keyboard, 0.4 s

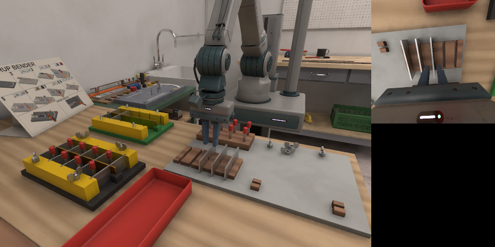R 64 293 541, -1 100 0, -88 -1 47, 18. Base. Camera 371, -1 40 92, 100 3 0

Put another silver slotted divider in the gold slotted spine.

> f11 w1
